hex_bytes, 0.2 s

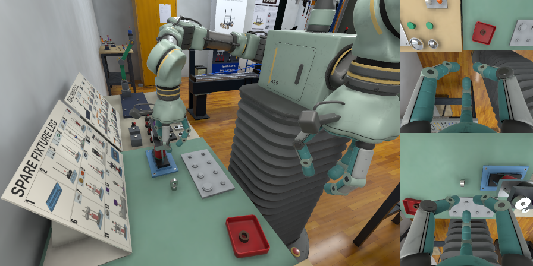R -74 327 478, 0 100 0, 12 0 99, 30, tips 0 -23 147, 20 11 147, -20 12 146. L 217 215 236, 0 100 0, -79 0 61, 29, tips 0 23 146, 20 -11 146, -20 -11 146. Base. Camera 505, 2 51 86, 100 -4 0

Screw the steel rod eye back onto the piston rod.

7DA7B39817F881367DC9E800800800800800800800800800800800800800800800CB6800800800800800800800800800800800800
